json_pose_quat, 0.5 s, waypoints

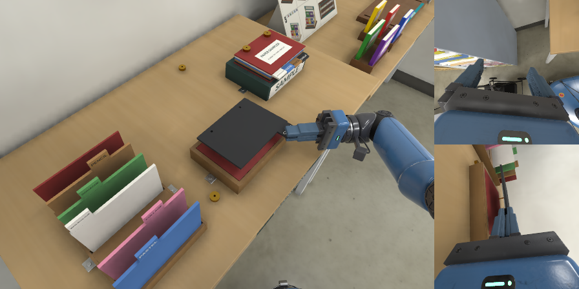R 360 -415 93, 86 51 -3, 5 -2 100, 5. L 405 316 241, 62 19 -76, -40 -76 -51, 94. Base. Camera 342 40 611, 25 -54 -81, -90 -44 2
{"right": {"position": [0.360, -0.415, 0.093], "rotation": [0.333, 0.368, 0.618, 0.610], "gripper": 0.005}, "left": {"position": [0.405, 0.316, 0.241], "rotation": [0.197, -0.895, 0.285, -0.281], "gripper": 0.094}, "base": [0.000, 0.000, 0.000]}

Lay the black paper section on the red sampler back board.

{"right": {"position": [0.360, -0.415, 0.073], "rotation": [0.318, 0.380, 0.621, 0.607], "gripper": 0.000}}
